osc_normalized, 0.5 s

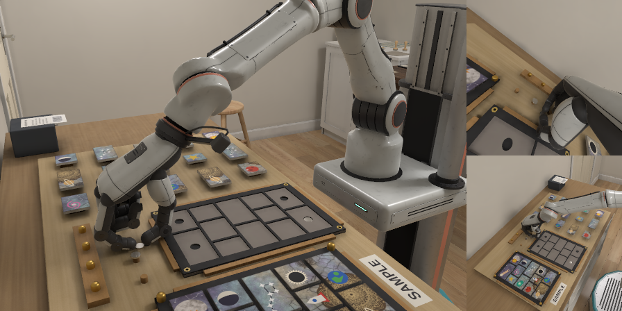R 782 198 14, 0 0 -100, 100 -4 0, 0, tips 24 51 155, 26 81 157, 9 62 101, -14 57 90, -30 56 81. Base. Camera 910 821 442, -41 -82 -39, -89 45 0

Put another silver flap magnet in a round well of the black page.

[0.000, -0.002, 0.029, 0.000, 0.000, 0.000, 1.00, 0.003, 0.001, -0.002, 0.000, 0.000, 0.000, 0.001, 0.001, -0.032, 0.001, 0.006, -0.030, -0.005, 0.008, -0.025, 0.000, 0.000, 0.000]
